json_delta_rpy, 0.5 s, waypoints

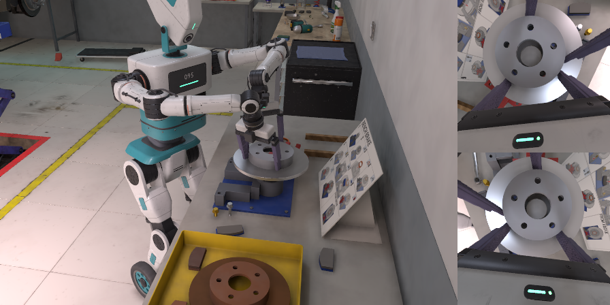R 580 -49 168, -2 30 -95, 100 10 1, 128. L 517 45 167, 25 -12 -96, -48 -88 -2, 128. Base. Camera 1407 -1108 909, -60 65 -47, 73 68 0

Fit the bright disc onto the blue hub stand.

{"right": {"position": {"x": -15.2, "y": 27.3, "z": 13.1}, "rotation": {"roll": 5.6, "pitch": 0.5, "yaw": 2.1}}, "left": {"position": {"x": 8.6, "y": -18.7, "z": 13.4}, "rotation": {"roll": -2.7, "pitch": -4.9, "yaw": -1.8}, "grip": 0.98}, "base": {"forward": 0.0, "left": 0.1, "turn_left": 0.0}}
